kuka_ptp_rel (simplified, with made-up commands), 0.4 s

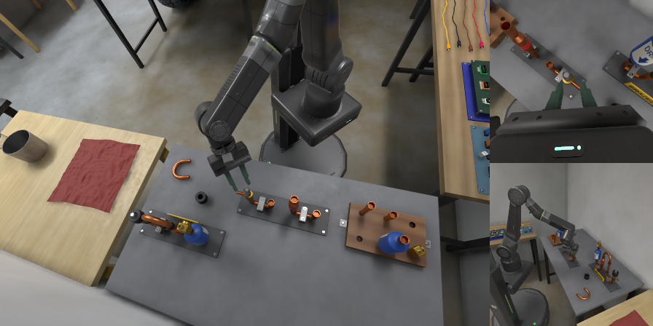R joints 78 30 87 35 56 -89, 217 -475 947, 50 -8 -86, -11 -99 2, 32. Torso joints 403. Base. Camera 487 -522 1592, -44 13 -89, 54 83 -14

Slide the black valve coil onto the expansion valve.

PTP_REL {A1 1.08, A2 0.29, A3 1.56, A4 -3.66, A5 -7.97, A6 13.46}
GRIP(36.4)
